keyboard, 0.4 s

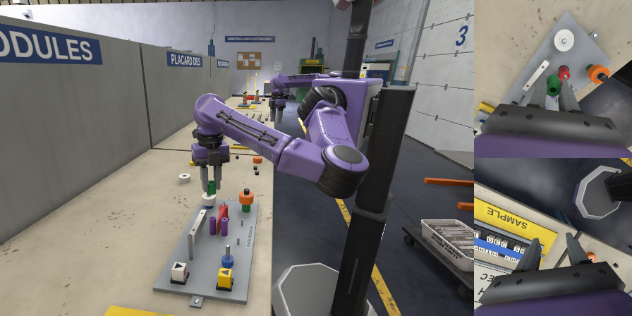R 225 274 1352, 0 100 0, 46 0 -89, 50. L -69 314 617, 0 100 1, 93 0 36, 26. Base. Camera 1307, 1 35 94, 100 -2 0

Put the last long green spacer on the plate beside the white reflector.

L> a22 f3 s101 x26
